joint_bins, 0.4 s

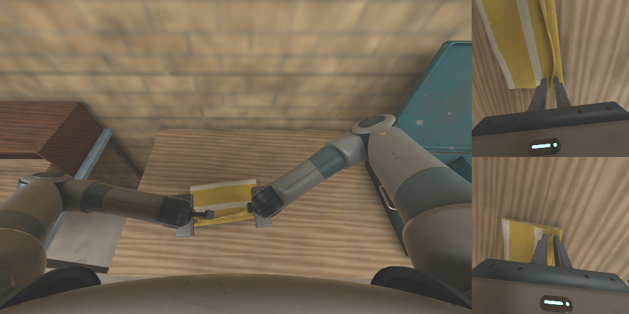R joints 70 22 -123 130 -145 81 26, 379 -79 32, 25 2 -97, -96 -11 -25, 18. L joints 48 41 -101 137 27 -94 17, 351 169 32, 24 3 -97, -96 -11 -25, 20. Torso joints 813. Base. Head 0 54. Camera 128 1 749, 59 0 -81, 0 -100 0

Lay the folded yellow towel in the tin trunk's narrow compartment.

130 128 127 128 136 122 126 63 128 129 130 129 137 130 127 44 128 128 128 128 128 128
